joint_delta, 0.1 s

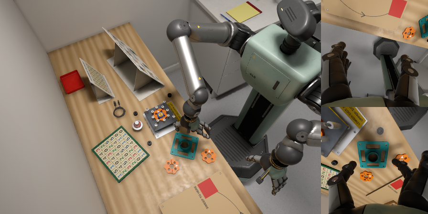R joints 118 19 -119 106 -65 21 42, 495 -84 126, -2 -1 -100, -67 74 0, 87, tips 0 -55 146, 23 102 129, 0 51 147, -23 99 133. L joints 151 47 -132 120 -78 36 -118, 440 282 276, 0 0 -100, 0 -100 0, 126, tips 0 76 145, 23 -74 147, 0 -74 147, -23 -74 147. Torso joints 698. Base. Camera 887 263 1222, -29 -43 -86, -80 60 -4

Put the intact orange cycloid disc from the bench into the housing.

R496423499478537512347487t500501500i500499501m500492500r500503498 L501500500499500501499500 B500500500
